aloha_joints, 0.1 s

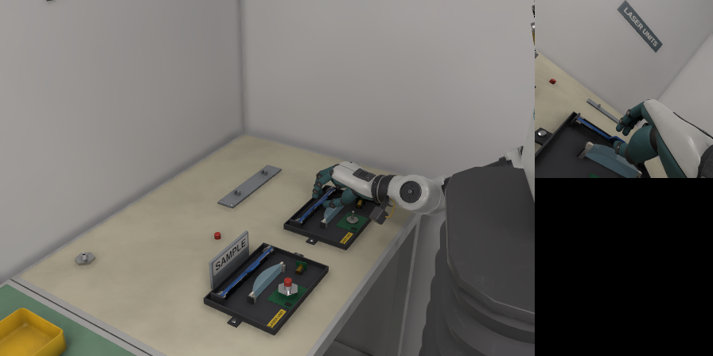R joints -28 36 83 -102 -29 145, 370 -441 845, 61 -29 -74, 69 -26 67, 15, tips 15 31 125, 24 60 126, 7 61 125, -10 40 66, -22 39 60. Torso joints 433. Base. Camera 217 608 1477, 23 -85 -48, -97 -25 -1
[-0.488, 0.625, 1.448, -1.774, -0.499, 2.526, 0.16, 0.015, 0.031, 0.125, 0.024, 0.060, 0.126, 0.007, 0.061, 0.125, -0.010, 0.040, 0.066, -0.022, 0.039, 0.060, 0.433, 0.000, 0.000, 0.000]

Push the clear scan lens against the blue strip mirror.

[-0.533, 0.642, 1.504, -1.712, -0.521, 2.477, 0.22, 0.015, 0.024, 0.126, 0.024, 0.060, 0.126, 0.007, 0.061, 0.125, -0.010, 0.040, 0.066, -0.021, 0.039, 0.060, 0.433, 0.000, 0.000, 0.000]
